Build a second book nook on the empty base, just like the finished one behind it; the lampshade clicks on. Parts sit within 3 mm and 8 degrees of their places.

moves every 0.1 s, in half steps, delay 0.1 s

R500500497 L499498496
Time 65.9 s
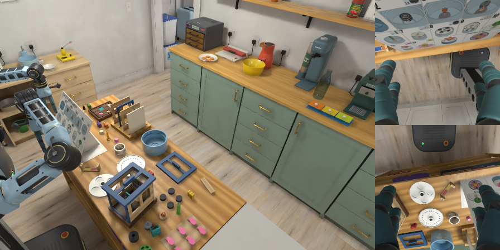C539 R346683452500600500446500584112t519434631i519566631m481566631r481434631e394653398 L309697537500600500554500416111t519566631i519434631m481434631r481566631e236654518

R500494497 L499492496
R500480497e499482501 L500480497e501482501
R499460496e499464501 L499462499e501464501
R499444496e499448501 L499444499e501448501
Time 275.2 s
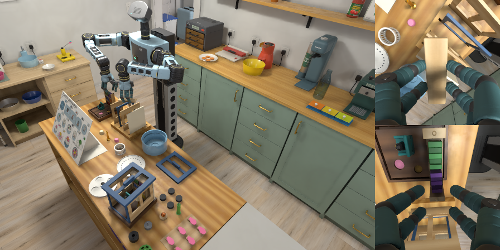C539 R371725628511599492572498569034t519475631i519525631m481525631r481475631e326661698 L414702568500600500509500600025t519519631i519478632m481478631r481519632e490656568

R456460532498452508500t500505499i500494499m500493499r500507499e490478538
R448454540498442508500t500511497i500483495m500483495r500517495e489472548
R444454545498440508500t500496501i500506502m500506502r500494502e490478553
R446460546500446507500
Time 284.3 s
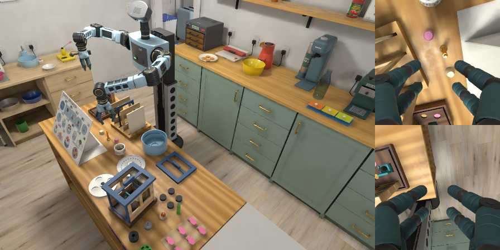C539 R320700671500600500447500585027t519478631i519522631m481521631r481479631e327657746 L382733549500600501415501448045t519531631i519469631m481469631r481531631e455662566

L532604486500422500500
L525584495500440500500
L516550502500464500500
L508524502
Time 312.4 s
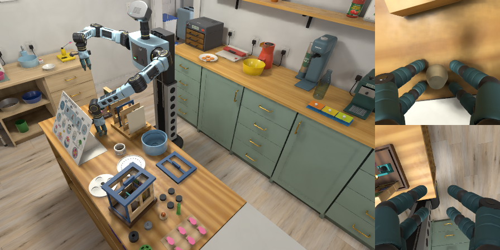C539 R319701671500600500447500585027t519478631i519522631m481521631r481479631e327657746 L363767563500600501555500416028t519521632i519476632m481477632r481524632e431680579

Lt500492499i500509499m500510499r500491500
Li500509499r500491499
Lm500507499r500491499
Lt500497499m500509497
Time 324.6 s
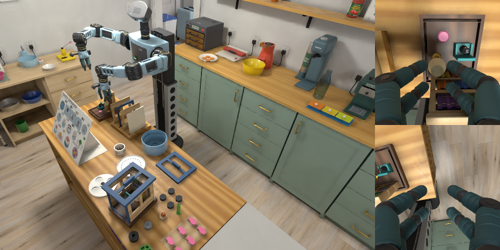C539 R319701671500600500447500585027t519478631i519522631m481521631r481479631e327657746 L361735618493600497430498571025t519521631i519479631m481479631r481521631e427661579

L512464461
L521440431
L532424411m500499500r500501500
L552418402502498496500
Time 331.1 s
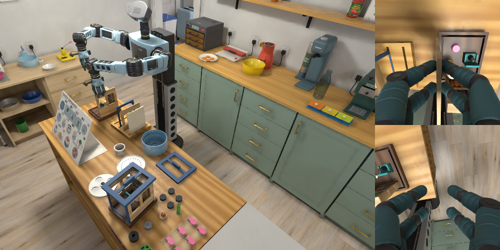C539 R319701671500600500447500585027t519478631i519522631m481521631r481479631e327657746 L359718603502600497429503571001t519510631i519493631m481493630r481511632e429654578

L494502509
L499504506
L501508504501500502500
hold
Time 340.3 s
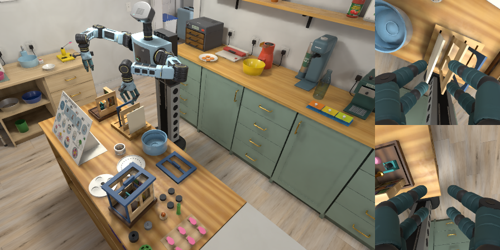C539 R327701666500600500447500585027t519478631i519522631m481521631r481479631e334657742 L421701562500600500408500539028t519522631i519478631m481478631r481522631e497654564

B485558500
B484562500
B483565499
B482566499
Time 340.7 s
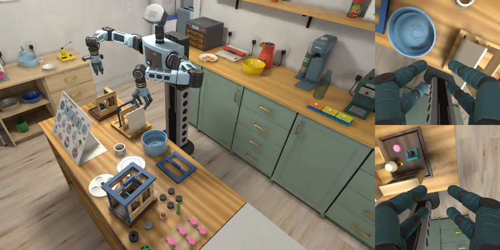C539 R349700651500600500447500585027t519478631i519522631m481521631r481479631e354657728 L443701548500600500408500539028t519522631i519478631m481478631r481522631e517654551

L503500501 B482565499
B483562500
B485557500
B487550500
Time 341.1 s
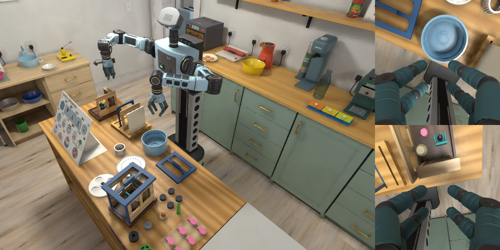C539 R373700636500600500447500585027t519478631i519522631m481521631r481479631e378657713 L467702532499600500408499539028t519522631i519478631m481478631r481522631e540654535

B489541499
B492532499
B495521500
B497510500
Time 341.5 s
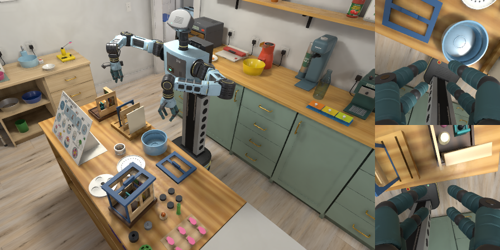C539 R387700627500600500447499585027t519478631i519522631m481521631r481479631e394657703 L481702523499600500408499539028t519522631i519478631m481478631r481522631e555654525

hold
hold
hold
hold
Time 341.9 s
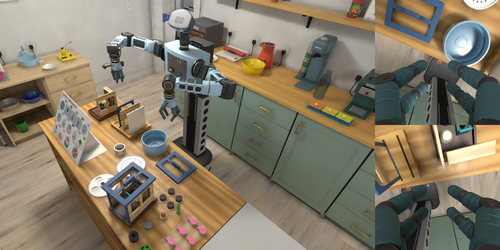C539 R388701627500600500447500585027t519478631i519522631m481521631r481479631e396657702 L481701523500600500408500539028t519522631i519478631m481478631r481522631e558654523

hold
R511504478
R517510454500498500500
R528520418500494500500
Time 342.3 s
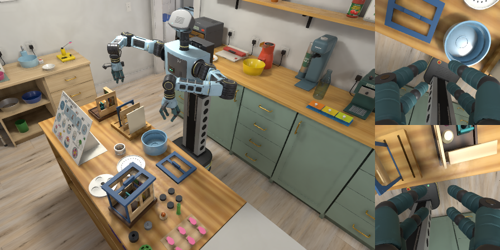C539 R389701625500600500447500585027t519478631i519522631m481521631r481479631e396657701 L482701523500600500408500539028t519522631i519478631m481478631r481522631e558654523

R536524390499490498500
R546530369497484499500
R551532358496478498500
R552534356496474498500e499498360
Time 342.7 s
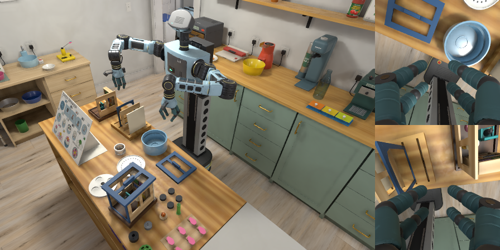C539 R394705607501600501442500581027t519478631i519522631m481521631r481479631e392656686 L481702522500600500408500539028t519522631i519478631m481478631r481522631e558654523

R552536356494474499500e510502360
R550538361494476499500
R549538370496482501500
R539532394496486501500
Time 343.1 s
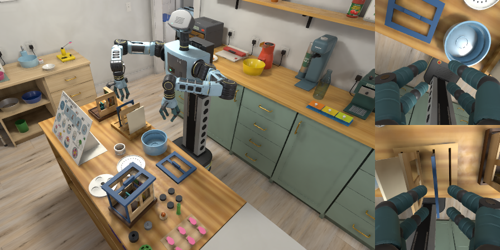C539 R402711583502600500431502572027t519478631i519522631m481521631r481479631e392656662 L482702522500600500408500539028t519522631i519478631m481478631r481522631e558655523

R531524421
R517514454496494501500
hold
hold
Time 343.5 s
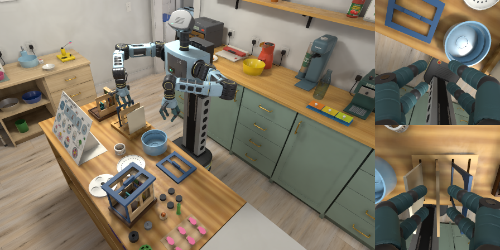C539 R407715570502600499427502569027t519478631i519522631m481521631r481479631e397659647 L482702522500600500408500539028t519522631i519478631m481478631r481522631e558655523

hold
hold
hold
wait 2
R496498505
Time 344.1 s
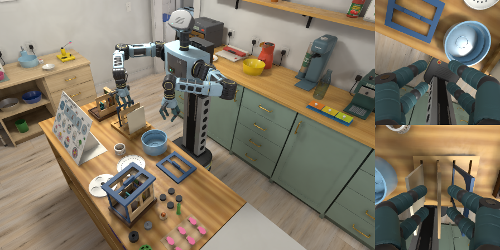C539 R407715569502600498427503568027t519478631i519522631m481521631r481479631e397659647 L482702522500600500408500539028t519522631i519478631m481478631r481522631e558655523

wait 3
R501500504
hold
hold
R499516503
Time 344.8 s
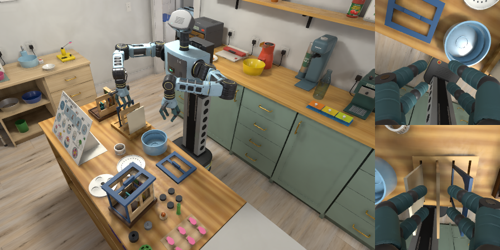C539 R407715570502600498427503568027t519478631i519522631m481521631r481479631e397659647 L482702522500600500408500539028t519522631i519478631m481478631r481522631e558655523

R499534503499502498500
R501548502
R501550502
R501544502
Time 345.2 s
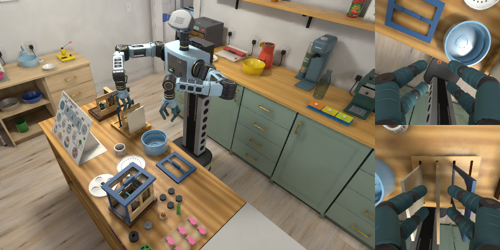C539 R407720570502600498428503569027t519478631i519522631m481521631r481479631e397661647 L482702522500600500408500539028t519522631i519478631m481478631r481522631e558655523

R501536504
R501522504
hold
hold
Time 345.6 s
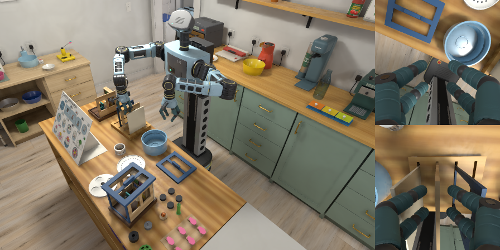C539 R407726570503600498428503569027t519478631i519522631m481521631r481479631e397664647 L482702522500600500408500539028t519522631i519478631m481478631r481522631e558655523

hold
Rt500507500i500492500m500492500r500507500
Rt500512501i500493501m500493501r500506502
Rt500513501i500493501m500493501
Rt500508500i500492500m500492500r500507501
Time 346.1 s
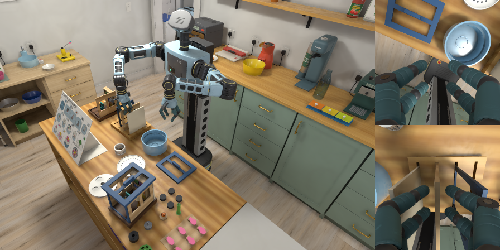C539 R407727570502600497428503569017t519484631i519517631m481517631r481482631e397664647 L482702522500600500408500539028t519522631i519478631m481478631r481522631e558655523

Ri500491499m500491499r500508499
hold
Rt500501499i500494498m500493498
Rt500503498i500492497m500491497r500503499
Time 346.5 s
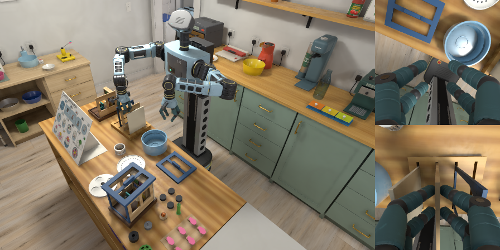C539 R407727570502600497428503569003t519490632i519510631m481510631r481490632e397664647 L482702522500600500408500539028t519522631i519478631m481478631r481522631e558655523

Rt500505497i500489495m500489495r500505498
Rt500507497i500487494m500487494r500507497
Rt500509497i500487494m500487494r500510497
Rt499511497i500487494m500487494r500512496
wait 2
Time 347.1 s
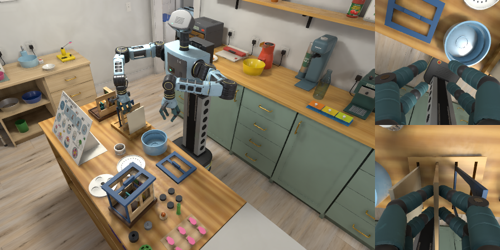C539 R407727570502600497428504569001t518490632i519507631m481507631r481490632e397664647 L482702522500600500408500539028t519522631i519478631m481478631r481522631e558655523

R501480504
R501458504
R499426503
R498404504
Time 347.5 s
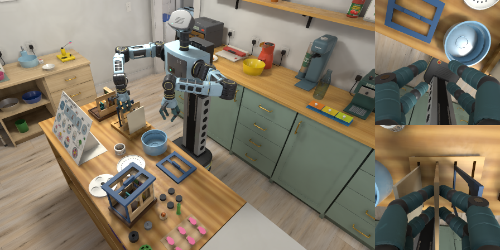C539 R406723570502600497428504569001t518491632i519508631m481508631r481490632e397663648 L482702522500600500408500539028t519522631i519478631m481478631r481522631e558655523

R496376508
R492356510
R489342515
R484338519
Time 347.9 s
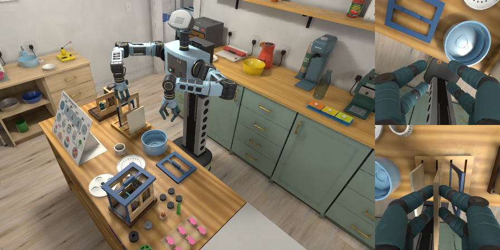C539 R405703571502600497428504569001t518491632i519508631m481507631r481490632e397655648 L482702522500600500408500539028t519522631i519478631m481478631r481522631e558655523

R475338527
R466342535e518428509
R449356549e517424522
R431372566e516422538
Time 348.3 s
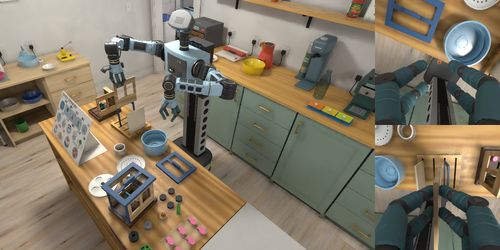C539 R401676575502600497428504569001t518491632i519508631m481507631r481490632e399644650 L482702522500600500408500539028t519522631i519478631m481478631r481522631e558655523

R411404585503500501500e509438552
R394434599e501456565
R383466609e490480567
R380486611
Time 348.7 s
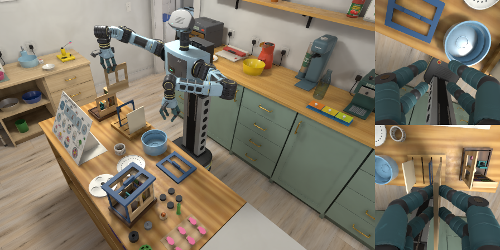C539 R386661588503600497427504569001t518491632i519508631m481507631r481490632e401633658 L482702522500600500408500539028t519522631i519478631m481478631r481522631e558654523

R379504614502502503500
R378514612
R378524612505502504500
R380530611505502504500
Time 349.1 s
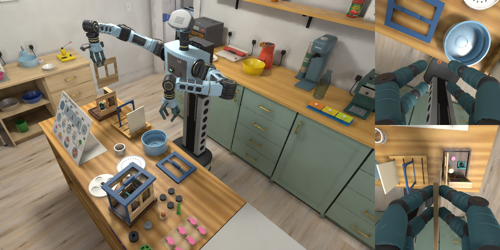C539 R366661606502600498428503569001t518491632i519508631m481507631r481490632e398634670 L482702522500600500408500539028t519522631i519478631m481478631r481522631e558654523

R380540609505502504500
R384550606506502505500
R388564601506502505500
R392578593506502505500
